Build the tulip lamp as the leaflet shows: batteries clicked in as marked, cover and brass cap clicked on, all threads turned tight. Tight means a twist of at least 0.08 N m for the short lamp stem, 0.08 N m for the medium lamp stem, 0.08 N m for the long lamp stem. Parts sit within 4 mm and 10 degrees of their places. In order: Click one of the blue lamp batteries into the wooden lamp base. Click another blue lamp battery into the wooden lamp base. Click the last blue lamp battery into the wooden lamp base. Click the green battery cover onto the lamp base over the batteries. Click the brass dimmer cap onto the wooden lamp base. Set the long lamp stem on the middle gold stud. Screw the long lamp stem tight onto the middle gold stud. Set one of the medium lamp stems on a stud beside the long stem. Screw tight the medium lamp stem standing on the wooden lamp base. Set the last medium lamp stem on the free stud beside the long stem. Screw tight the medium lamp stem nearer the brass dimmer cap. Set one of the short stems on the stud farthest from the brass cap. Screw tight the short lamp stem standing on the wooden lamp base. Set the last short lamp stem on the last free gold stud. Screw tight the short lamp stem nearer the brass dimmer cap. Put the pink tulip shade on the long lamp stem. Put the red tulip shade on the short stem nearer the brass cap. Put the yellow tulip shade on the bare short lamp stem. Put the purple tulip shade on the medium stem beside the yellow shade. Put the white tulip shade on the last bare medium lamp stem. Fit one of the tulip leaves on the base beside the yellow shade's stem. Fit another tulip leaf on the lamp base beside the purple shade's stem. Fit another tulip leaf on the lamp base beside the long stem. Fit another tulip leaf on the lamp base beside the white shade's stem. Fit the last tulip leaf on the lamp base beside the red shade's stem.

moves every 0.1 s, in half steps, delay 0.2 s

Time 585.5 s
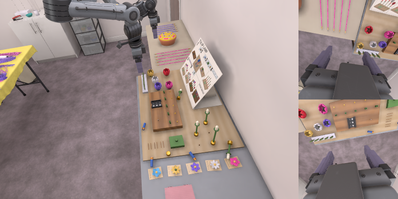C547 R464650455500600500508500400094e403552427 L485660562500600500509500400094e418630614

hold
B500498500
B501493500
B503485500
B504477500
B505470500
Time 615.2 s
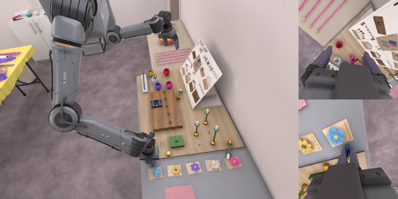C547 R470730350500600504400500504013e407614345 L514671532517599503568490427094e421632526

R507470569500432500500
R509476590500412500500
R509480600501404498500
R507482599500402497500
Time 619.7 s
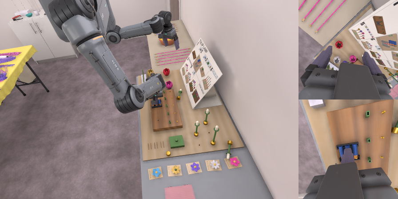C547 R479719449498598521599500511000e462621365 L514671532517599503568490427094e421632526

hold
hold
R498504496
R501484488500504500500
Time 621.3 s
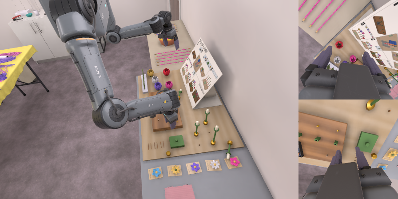C547 R501711389502600503534502406043e450610338 L514671532517599503568490427094e421632526

R517512452498532503500
R507520480499514502500
R501516496
R500504500
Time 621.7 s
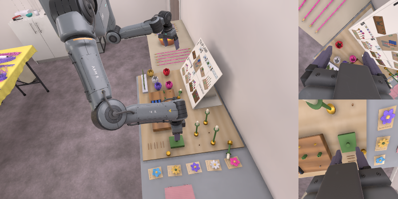C547 R505713377500600501509501400043e449609337 L514671532517599503568490427094e421632526

hold
hold
R500520503
R501538506
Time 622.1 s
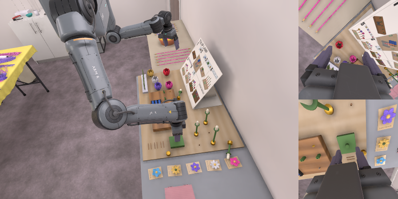C547 R505714377500600500508500400043e450610338 L514671532517599503568490427094e421632526

R500544507
R500544503
R500536497
R500524500
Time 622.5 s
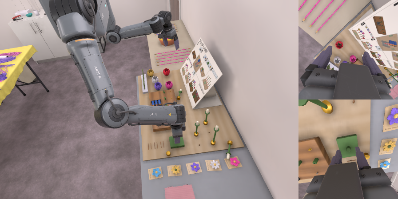C547 R505722378500600501508501400043e450612341 L514671532517599503568490427094e421632526

R501512498
hold
hold
R499500502500498500460
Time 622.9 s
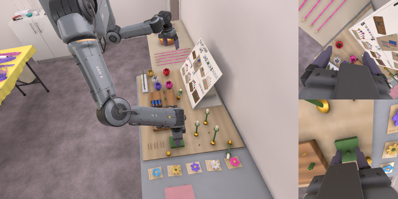C547 R505726378500600500508500400043e451614344 L514671532517599503568490427094e421632526

R499500502500498500460
R500500500500500500460
hold
R500500500500500500472
hold
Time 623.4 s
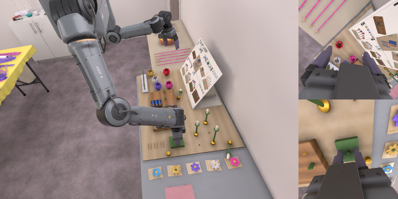C547 R505726378500600500509500400028e451614344 L514671532517599503568490427094e421632526

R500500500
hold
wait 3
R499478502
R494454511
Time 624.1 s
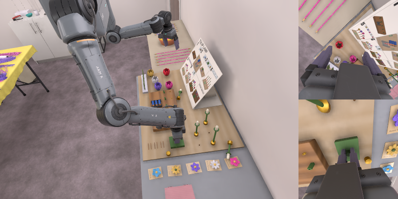C547 R505726378500600500509500400014e451614344 L514671532517599503568490427094e421632526

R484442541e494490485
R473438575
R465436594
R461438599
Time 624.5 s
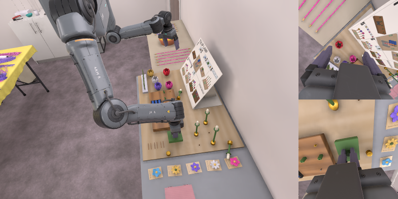C547 R503716384500600500509500400014e449612341 L514671532517599503568490427094e421632526

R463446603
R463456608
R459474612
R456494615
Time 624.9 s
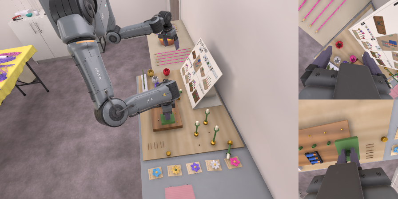C547 R493702409500600500509500400015e448619350 L514671532517599503568490427094e421632526

R456514615
R459526612e504528574
R461526599e508520562
R469524582e508512549
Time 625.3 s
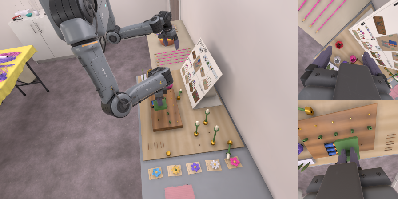C547 R485703432500600500509500400014e448625363 L514671532517599503568490427094e421632526

R481526551
R491526521
R498516503
hold
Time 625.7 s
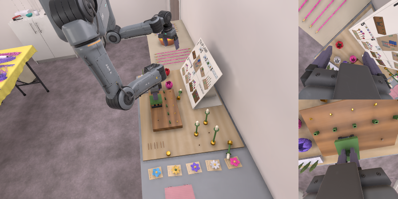C547 R479710447500600500509500400014e451628374 L514671532517599503568490427094e421632526

R500500500500500500500
hold
R500502500
R500512500
R500524500500502500500
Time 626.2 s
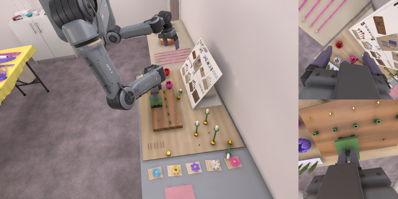C547 R479710447500600500509500400014e451628374 L514671532517599503568490427094e421632526

R500526500
R500522500
R500518500
R500516500
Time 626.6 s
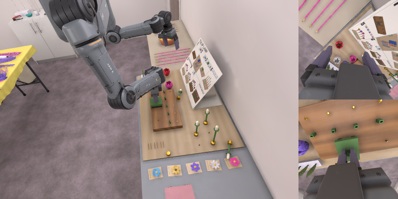C547 R479715447500600500508500400014e452628374 L514671532517599503568490427094e421632526

R501510498
hold
hold
hold
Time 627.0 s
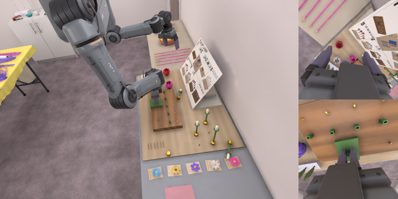C547 R479718447500600500508500400014e453627374 L514671532517599503568490427094e421632526

hold
hold
R497500500
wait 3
R497510500
R498518499
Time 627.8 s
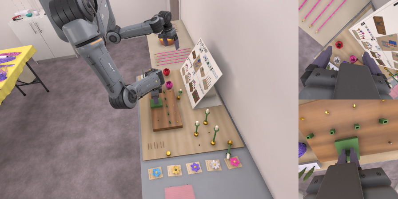C547 R479718447500600500508500400014e453627374 L514671532517599503568490427094e421632526

R498524499
R498530499
hold
hold
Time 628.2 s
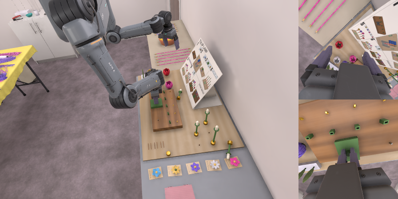C547 R479719447500600500508500400014e454627374 L514671532517599503568490427094e421632526

hold
hold
R497520498
R497512498
R498504499
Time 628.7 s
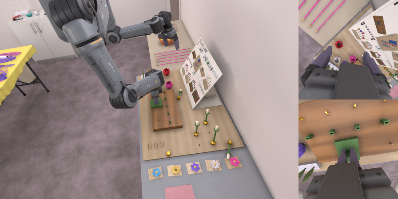C547 R479719447500600500508500400014e453627374 L514671532517599503568490427094e421632526

R498500499
R498498499
hold
hold
R498498499500500500516
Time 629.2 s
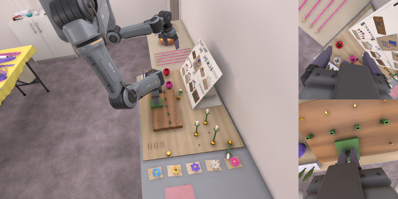C547 R479719447500600500508500400014e453627374 L514671532517599503568490427094e421632526

hold
hold
hold
hold
hold
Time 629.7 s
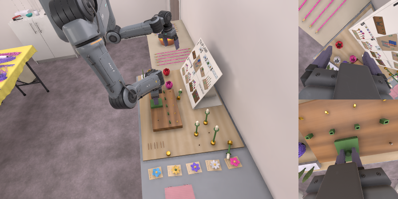C547 R479719447500600500508500400030e453627374 L514671532517599503568490427094e421632526

R499488502e503500500
R499466502e496502499
R504454485500516500500
R506456456500544500500
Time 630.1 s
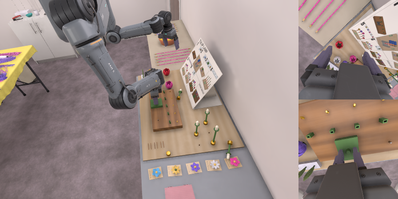C547 R479715447500600500508500400030e453627373 L514671532517599503568490427094e421632526

R511472420499562502518
R516494394499570502500e442490440
R520508379498572499500e449480428
R521510375498572499500e451476432
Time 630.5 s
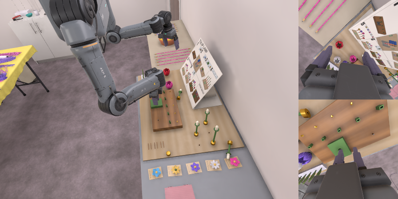C547 R481709435499600500473500404030e443628368 L514671532517599503568490427094e421632526

R518510378500572500500e453478443
R520510379500572500500e455478453
R521512377500572500500
R523512379500572497500e455486480
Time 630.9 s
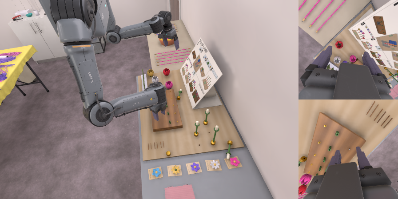C547 R485711407500600500426500433048e432624354 L514671532517599503568490427094e421632526

R522510380500572497500e443502512
R522510380500572500500e441518548
R518510388500566500500e460524562
R515510403498556499500e479522557
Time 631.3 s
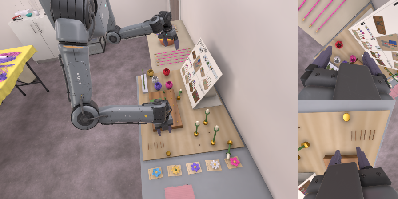C547 R491713377500600501401500490048e418623354 L514671532517599503568490427094e421632526

R509514429497542500500e495516539
R505522464499522502500
R504520488
R501508498498500499500
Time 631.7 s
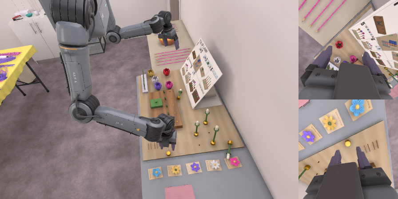C547 R492716361500600500402500521048e416626362 L514671532517599503568490427094e421632526

hold
R502500501
R503500500500500500500
hold
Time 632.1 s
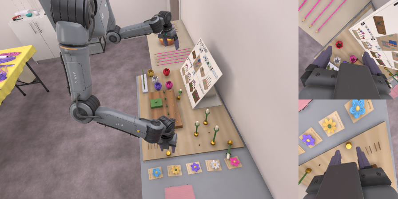C547 R493718360500600500403500522048e416626362 L514671532517599503568490427094e421632526

R498510503
R496528505499500502500
R496542502
R499544502
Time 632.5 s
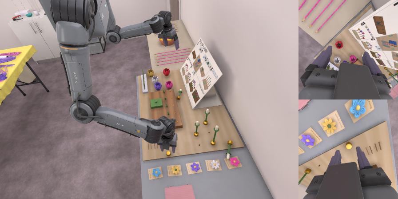C547 R492721361499600500403499523048e417626362 L514671532517599503568490427094e421632526

R497540500
R498532499498500499500
R501518498
hold
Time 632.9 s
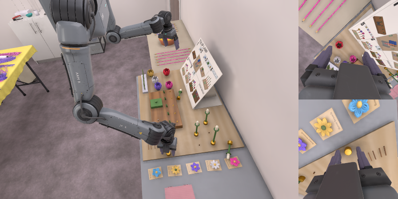C547 R492730361499600499403499523048e420626361 L514671532517599503568490427094e421632526

R500502500
R497500500500500500460
R499500502500500500460
R500500500500500500460
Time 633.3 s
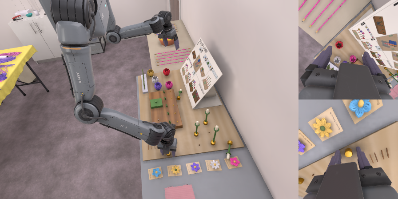C547 R492731361500600499403500523048e420626361 L514671532517599503568490427094e421632526

R500500500500500500460
R500500500500500500472
hold
hold
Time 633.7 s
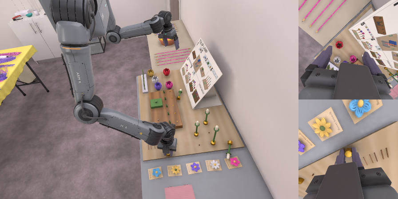C547 R492731361500600499403500523023e420626361 L514671532517599503568490427094e421632526

hold
R500480500
R500462507500496500500
R492460537500478500500e479496494
R485464572502458501500e479494491
R478468594502446501500e483492492
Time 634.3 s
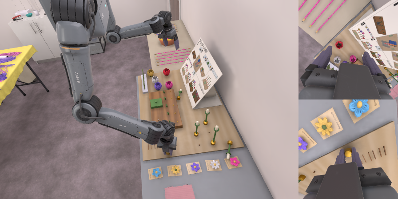C547 R492725362500600499402500519023e417625360 L514671532517599503568490427094e421632526

R476470603502440501500e490494490
R477472606502438501500e499496492
R478472604502438501500e508500496
R478472604502438501500e516502499
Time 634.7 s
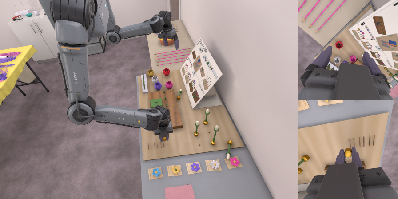C547 R488719380500600499402500483023e415624359 L514671532517599503568490427094e421632526

R479472600502440501500
R481476587500448500500
R486484570500458500500
R491500541502476501500
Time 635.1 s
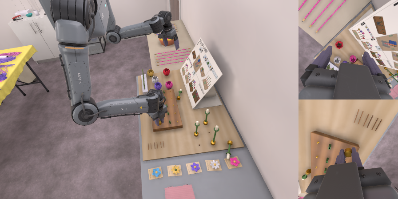C547 R483712403500600500421500439023e418625359 L514671532517599503568490427094e421632526

R497514518502490501500
R498514503
hold
hold
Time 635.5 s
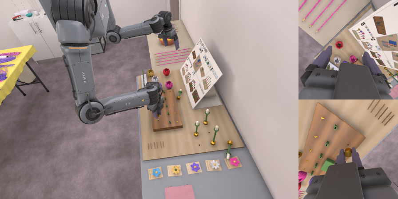C547 R480712414500600500435500424023e421626360 L514671532517599503568490427094e421632526

R500500500
R500502500
R500512500
R501524498
R501530498
